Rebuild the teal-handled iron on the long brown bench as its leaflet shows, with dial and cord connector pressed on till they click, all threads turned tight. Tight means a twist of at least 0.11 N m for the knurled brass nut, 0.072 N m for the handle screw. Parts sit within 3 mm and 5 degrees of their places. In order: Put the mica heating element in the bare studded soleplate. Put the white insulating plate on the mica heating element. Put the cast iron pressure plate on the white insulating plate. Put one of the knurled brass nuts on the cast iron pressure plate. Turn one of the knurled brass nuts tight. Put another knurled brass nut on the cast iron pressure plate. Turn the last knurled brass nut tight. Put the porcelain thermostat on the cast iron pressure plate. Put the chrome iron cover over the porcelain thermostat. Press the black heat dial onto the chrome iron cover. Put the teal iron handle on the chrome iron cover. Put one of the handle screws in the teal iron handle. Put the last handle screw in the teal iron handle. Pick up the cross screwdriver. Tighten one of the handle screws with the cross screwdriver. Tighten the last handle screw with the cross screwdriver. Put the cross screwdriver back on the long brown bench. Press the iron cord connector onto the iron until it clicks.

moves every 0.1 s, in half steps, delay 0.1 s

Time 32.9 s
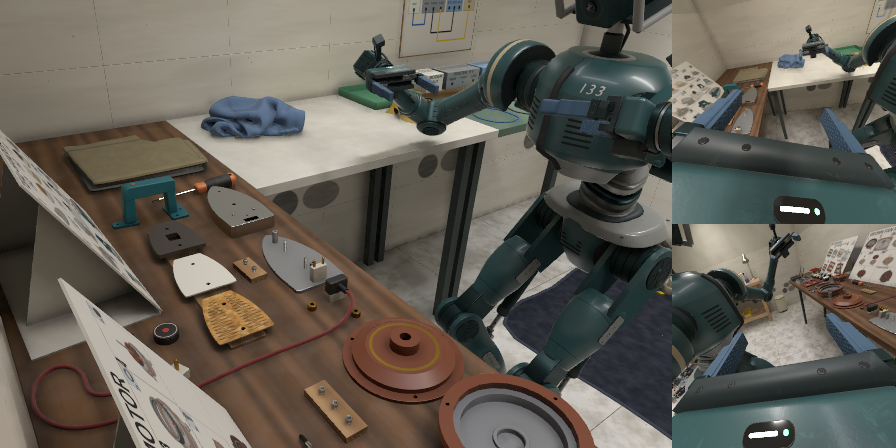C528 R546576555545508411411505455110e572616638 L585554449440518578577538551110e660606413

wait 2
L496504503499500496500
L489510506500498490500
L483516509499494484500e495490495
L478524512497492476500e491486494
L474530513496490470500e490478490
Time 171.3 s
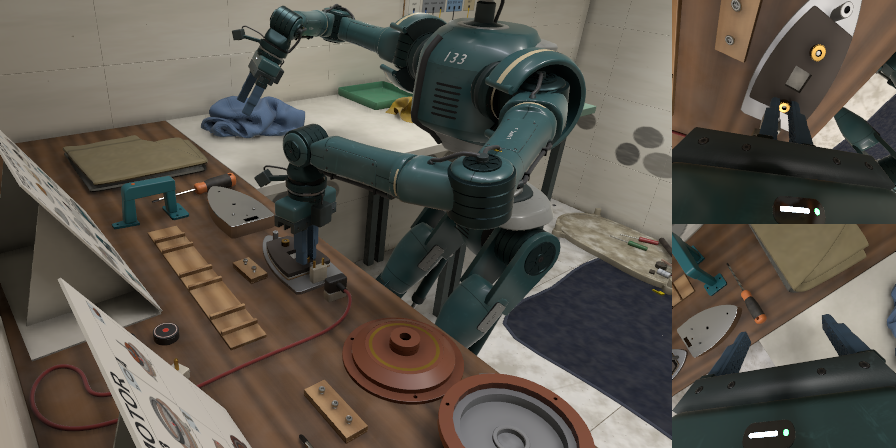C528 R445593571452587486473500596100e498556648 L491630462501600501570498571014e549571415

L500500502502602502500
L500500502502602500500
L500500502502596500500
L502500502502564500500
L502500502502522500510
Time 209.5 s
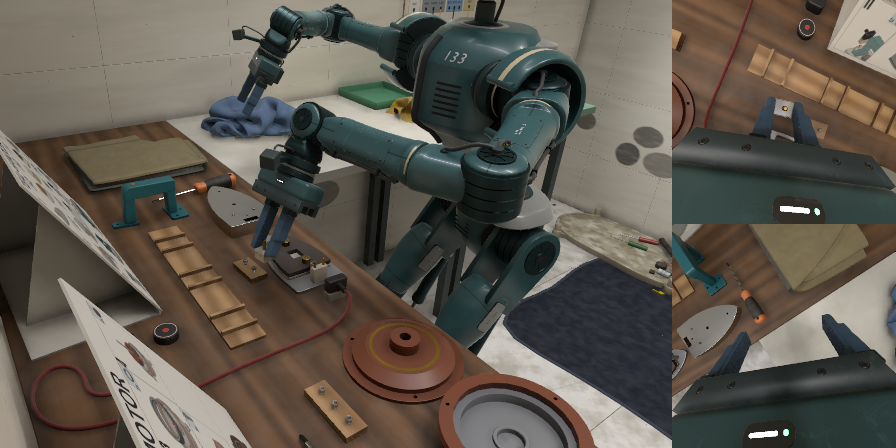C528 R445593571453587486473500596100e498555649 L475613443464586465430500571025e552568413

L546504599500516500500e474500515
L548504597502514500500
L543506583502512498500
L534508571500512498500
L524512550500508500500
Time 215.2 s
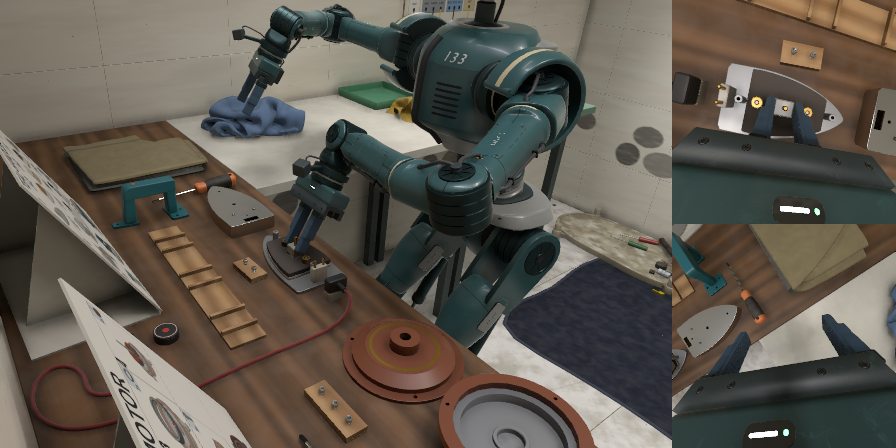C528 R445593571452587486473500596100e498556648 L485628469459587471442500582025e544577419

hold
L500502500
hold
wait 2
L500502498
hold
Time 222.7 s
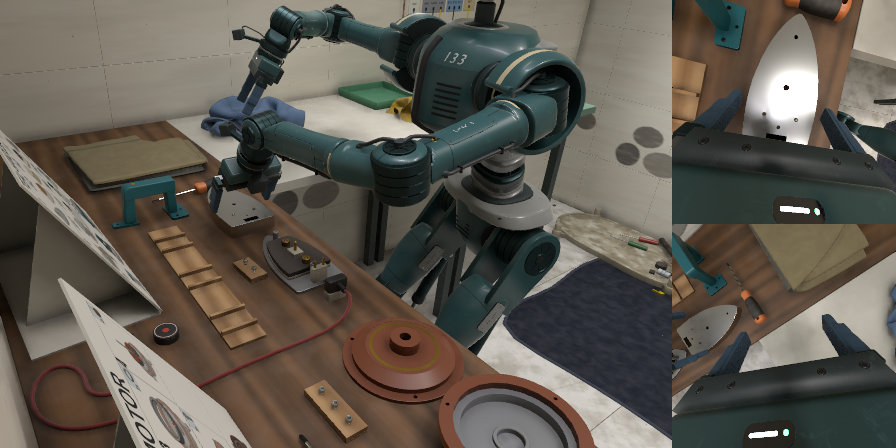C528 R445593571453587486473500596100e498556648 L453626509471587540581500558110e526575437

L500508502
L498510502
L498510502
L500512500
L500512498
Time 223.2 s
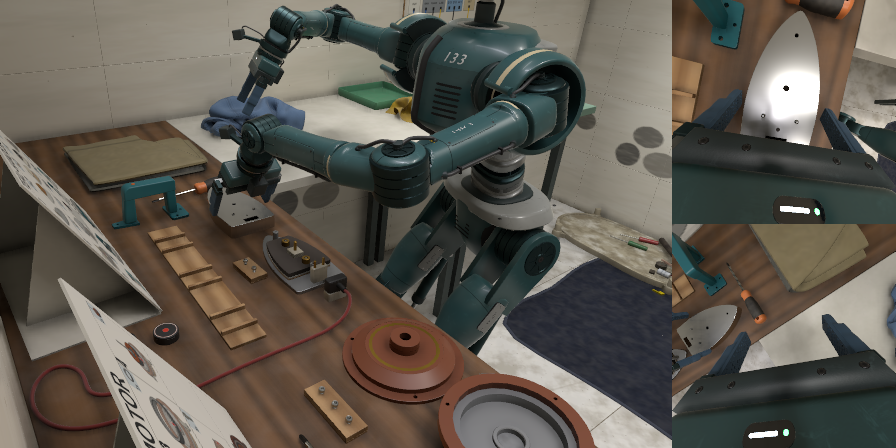C528 R445593571453587486473500596100e498556648 L453628510471587540581500558110e526576438

L500512498500500502500
L500510500
L500506500
L500504500
hold
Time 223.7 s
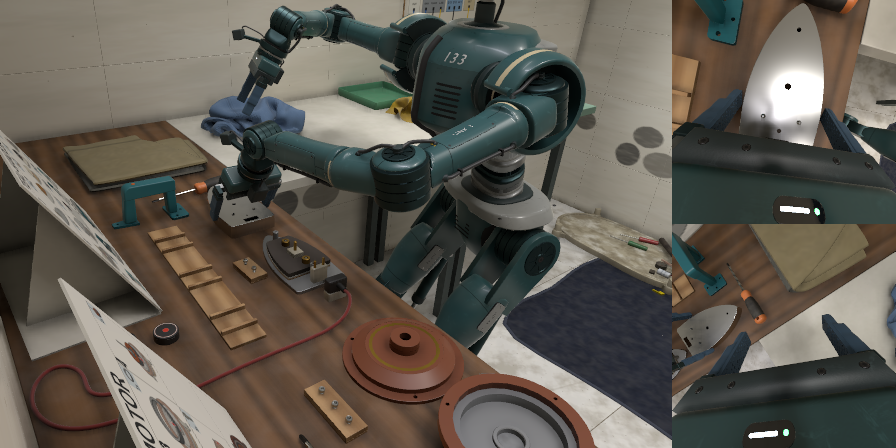C528 R445593571453587486473500596100e498556648 L453630509470586541581501558110e526578438

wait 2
L500502500
L500506500
L500512500500500498500
L500514500
L500512500
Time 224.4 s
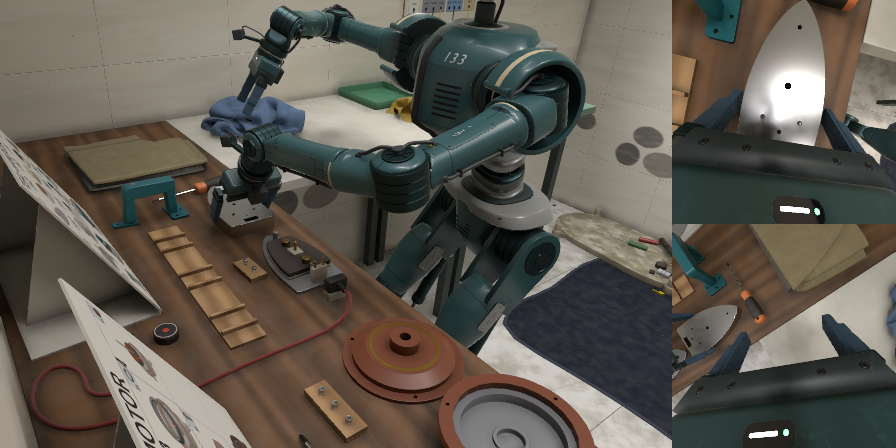C528 R445593571452587486473500596100e498556648 L453632509471587540581500558110e526578438

L500508500
hold
hold
L498500500500500500480
hold
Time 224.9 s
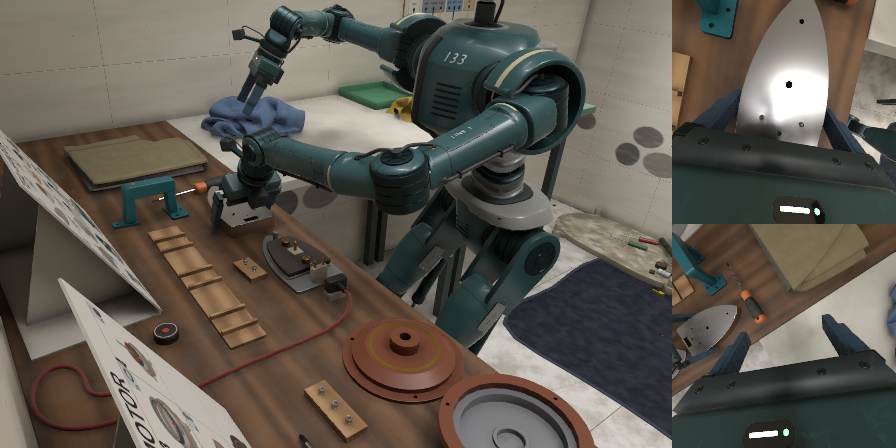C528 R445593571453587486473500596100e498556648 L453634509471587540581500558110e526579439

L500500500
hold
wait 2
L500492500
L500482500
L500462500
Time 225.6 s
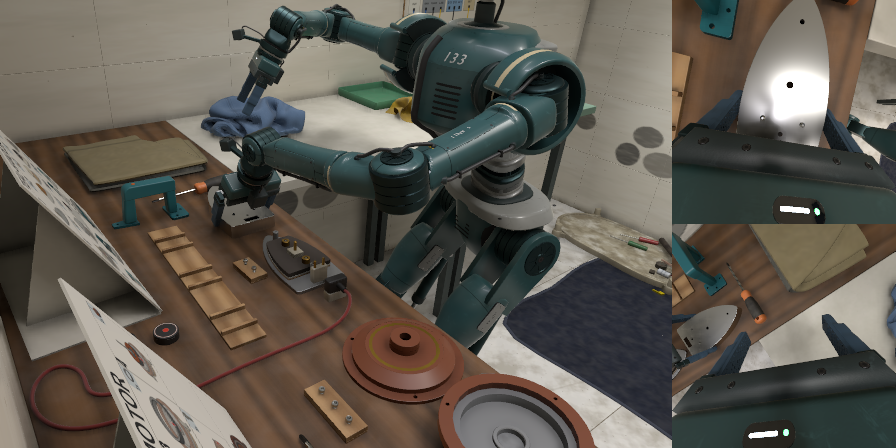C528 R445593571453587486473500596100e498556648 L453634509471587540581500558104e526579439

L502448500
L507436495
L517436484
L533444473
L549462460
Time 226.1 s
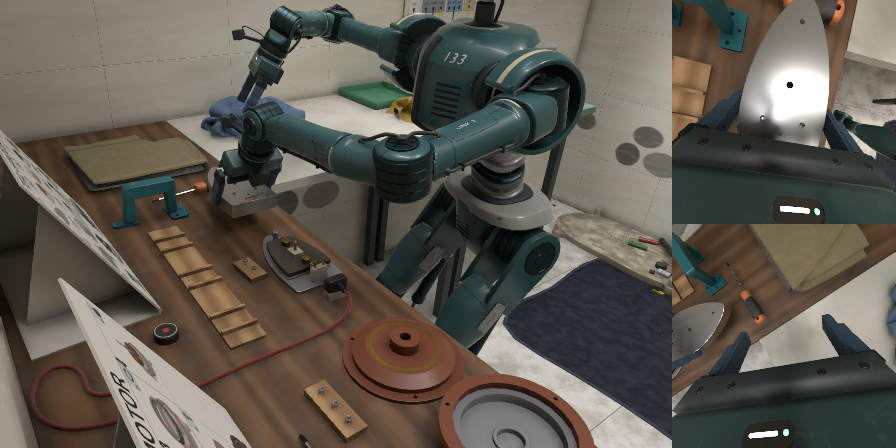C528 R445593571453587486473500596100e498556648 L455620508471587540581500558104e527572435

L563482447e555486438
L574494439e568492434
L577498436e577498436
L579500434e582498441
L578502432e587494446
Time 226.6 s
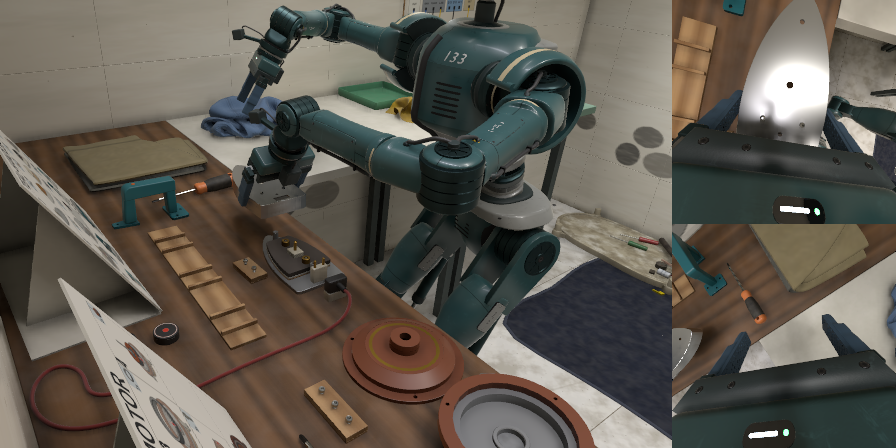C528 R445593571453587486473500596100e498555649 L470614495471587540581500558104e542569419

L578502432
L578502440502502500500
L580502452
L578502470
L571504490
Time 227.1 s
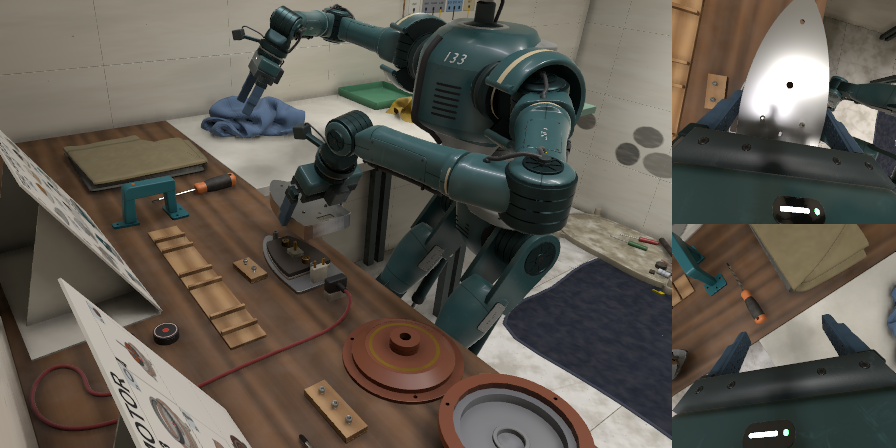C528 R445593571453587486473500596100e498556649 L491615478471587541582500558104e568568407

L558508505500502498500
L543508512
L524508509
L509508506500500500500
hold
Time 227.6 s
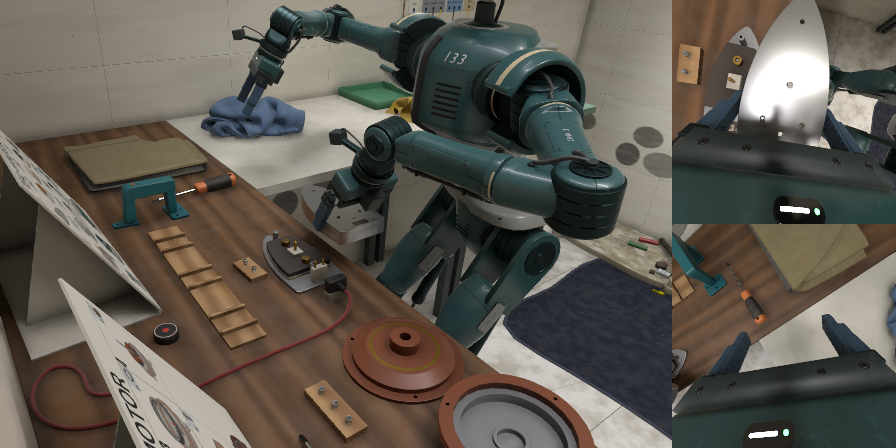C528 R445593571453587486473500596100e498556648 L507616477472587541582500557104e579568405

hold
hold
L493500495
L486502489
L474504481
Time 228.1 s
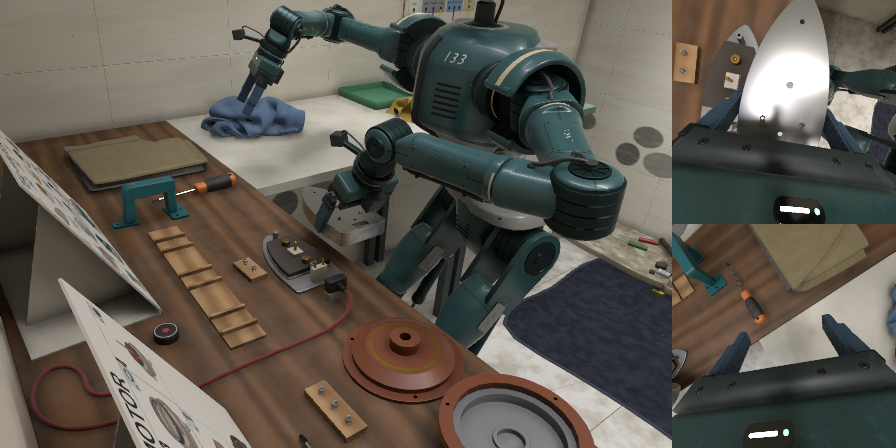C528 R445593571453587486473500596100e498556648 L507617477472587541582500557104e579568405

L464506472500498500500
L455506466
L450508463
L452512465
L460516471498498500500e478500504
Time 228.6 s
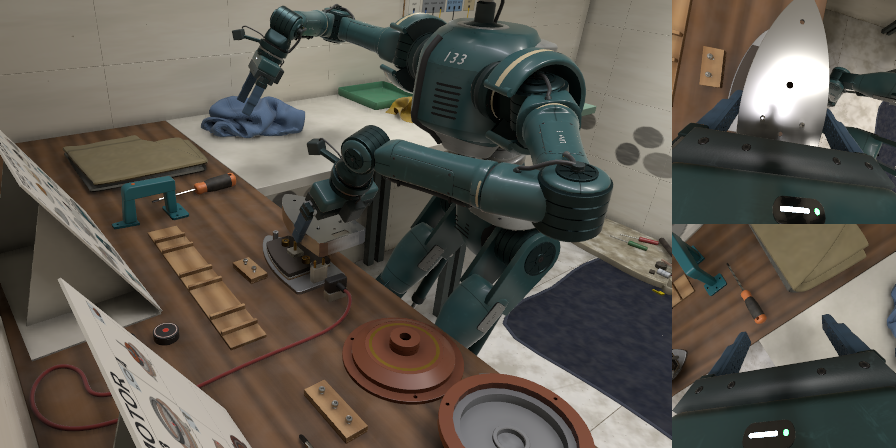C528 R445593571452587486473500596100e498556648 L498618470472587541582500558104e575569405

L474520481
L483522487
L493522493
L498522498
L500516500
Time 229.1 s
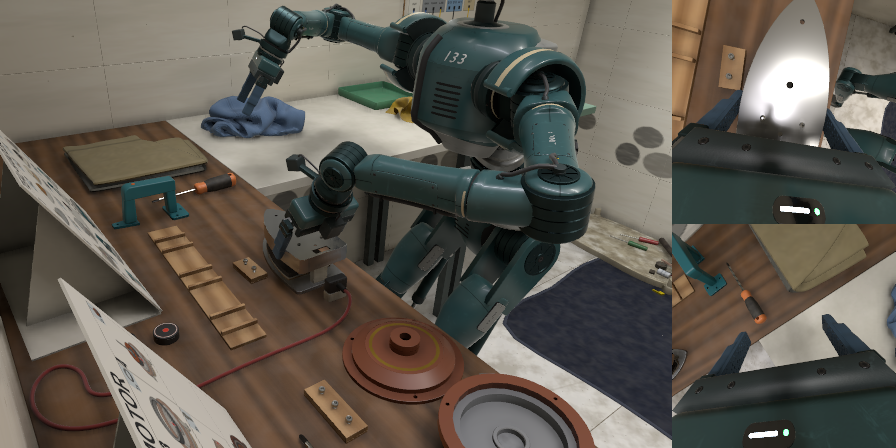C528 R445593571453587486473500596100e498555648 L490624464471587540581500559104e571571406

L500508500
L500504500
hold
hold
hold
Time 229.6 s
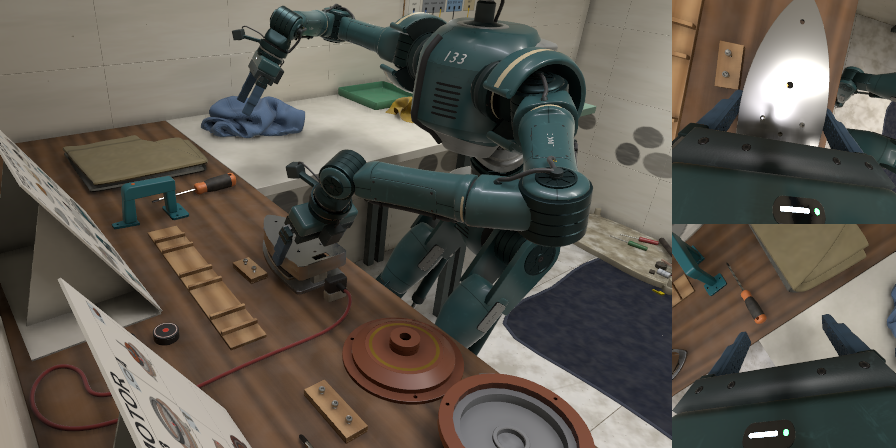C528 R445593571453587486473500596100e498555648 L490627464471587540581500559104e571572406

hold
L502500502
L502504502
L500508502
L500508500502502500500
L500508500
L500510500500500500500
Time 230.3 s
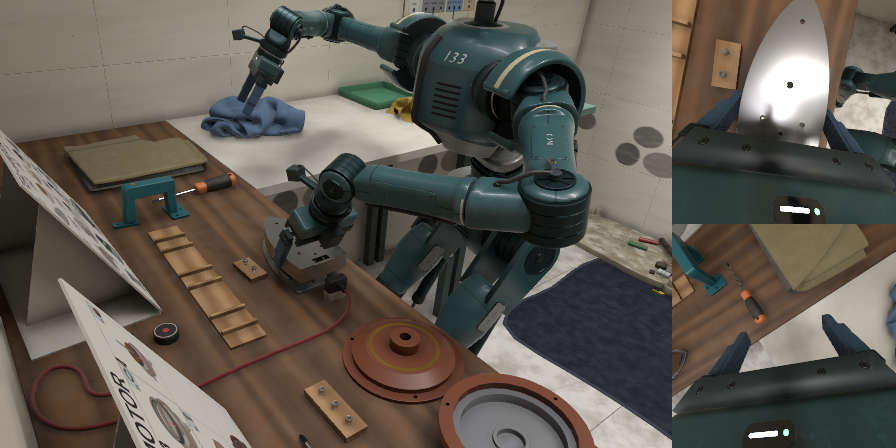C528 R445593571453587486473500596100e498555649 L490628465472587541581500558104e571572407

L500514500
L502518500
L502518500
L500500500500500498500
hold
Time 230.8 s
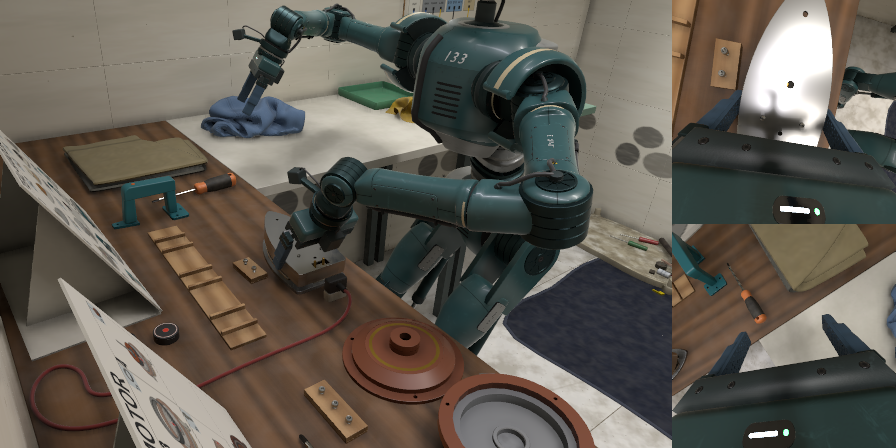C528 R446593571452587486473500596100e498555648 L490629465470586541582501558104e571573407

hold
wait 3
L502498500
hold
L500496500498500498500
L500496500495500497500
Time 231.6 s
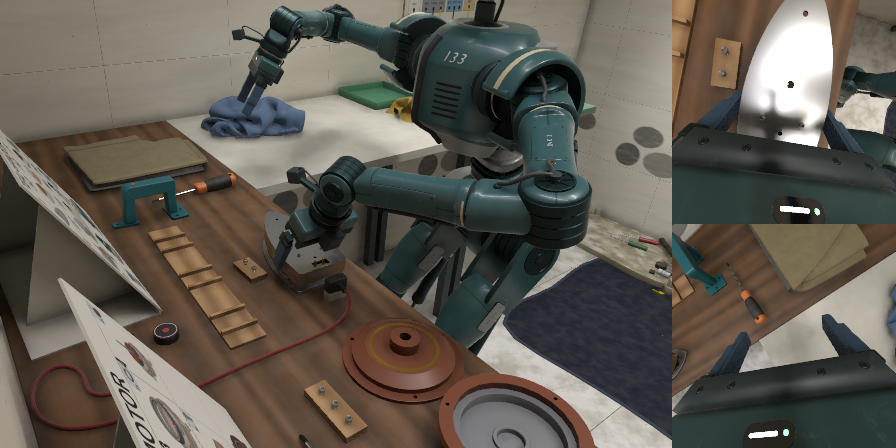C528 R445593571453587486473500596100e498555649 L490629465471587540581500558104e571573407

L500496498493498495500
L500496498493498493500
L500494498493500493500
L499496496493500493500
L499496496493500495500
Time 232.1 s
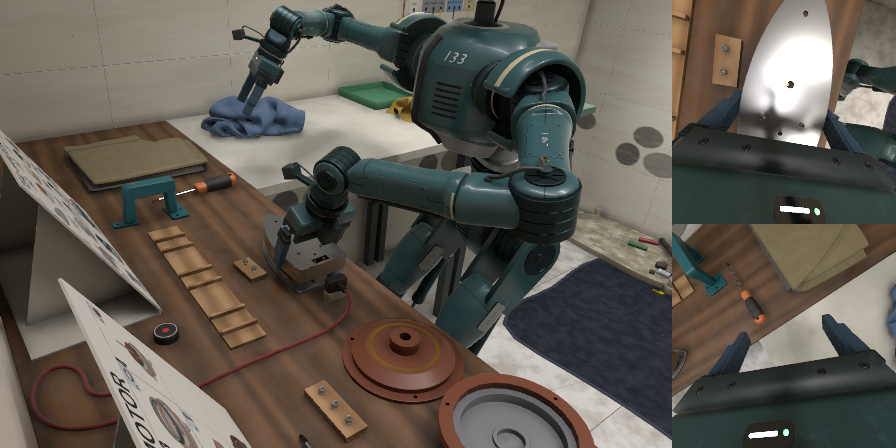C528 R445593571453587486473500596100e498555648 L490628464476591535581500558104e568572407

L500498500495500497500
hold
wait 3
L500500500
L500504498
L498506498
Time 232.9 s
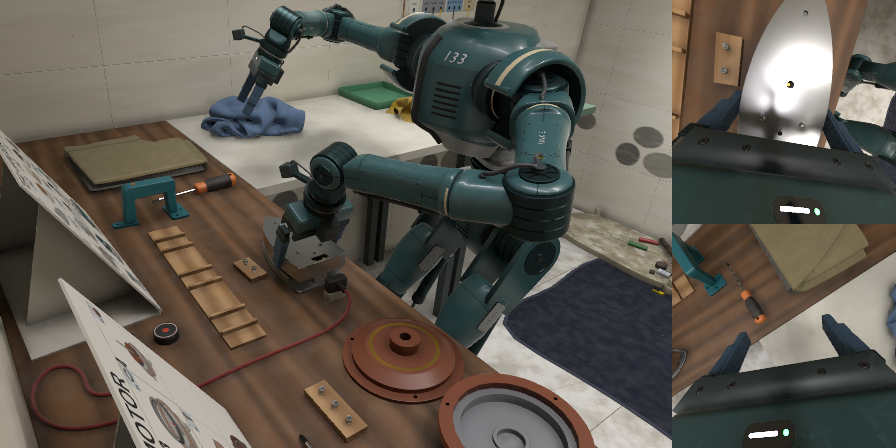C528 R445593571453587486473500596100e498555648 L490628464478592531581500559104e566571408

L500508500
L500508500
L500510500
L500510500
L500510500
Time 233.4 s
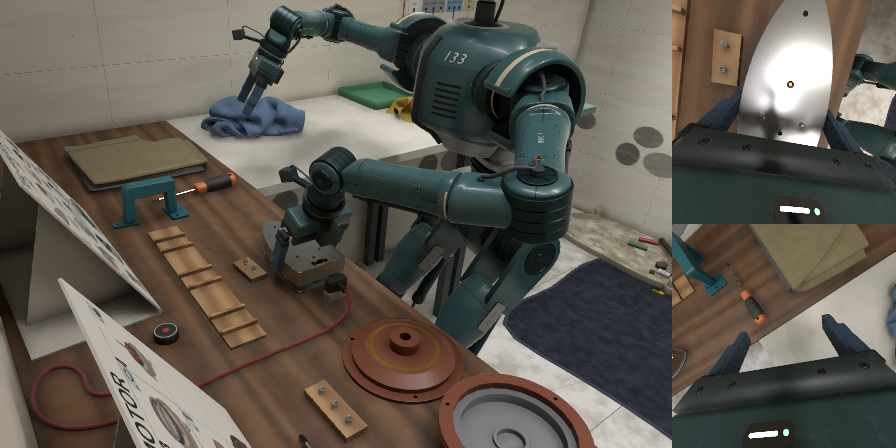C528 R445593571453587486473500596100e498555648 L489630464478592531581500559104e566572408

L500508500
L500508500
L500510500
L502510500
L500498500
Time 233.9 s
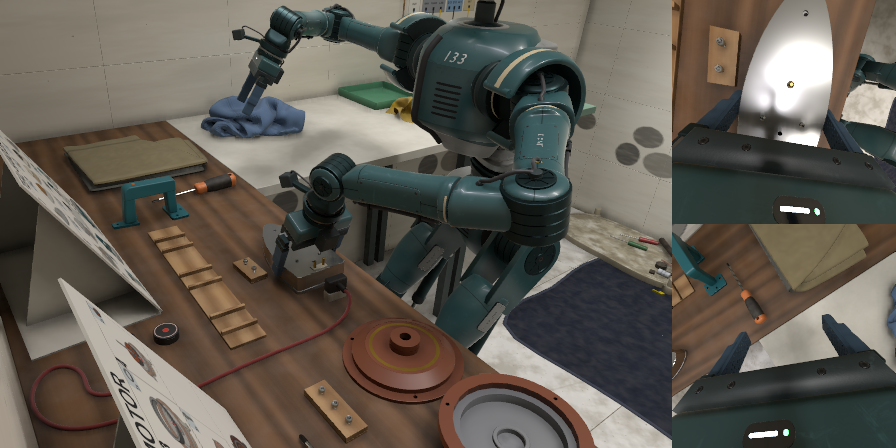C528 R445593571452587486473500596100e498555648 L489632464477592531581500558104e566573408

hold
L500500500
hold
hold
hold
L502500500500500500510
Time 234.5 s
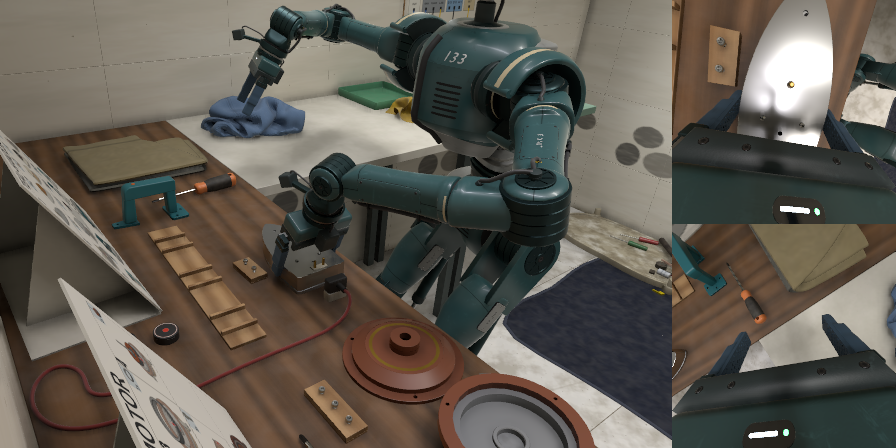C528 R445593571453587486473500596100e498555649 L489632464477592531581500559104e566573408

hold
L502500500500500498500
L500500500
hold
hold
